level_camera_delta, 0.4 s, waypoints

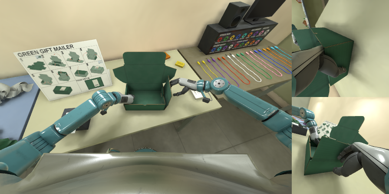R 160 473 344, -53 85 1, -66 -42 62, 29, tips 15 25 124, 21 70 126, 4 69 125. L -121 536 352, -14 67 73, -97 -24 3, 3, tips 14 -36 124, 16 -55 125, 5 -53 123. Base. Head 0 57. Camera 566, 0 84 54, 100 0 0

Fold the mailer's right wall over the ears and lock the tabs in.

R484498504517472503509t500495500i500505500m500503500 L499510502500498502497t505471487i504518492m500504498
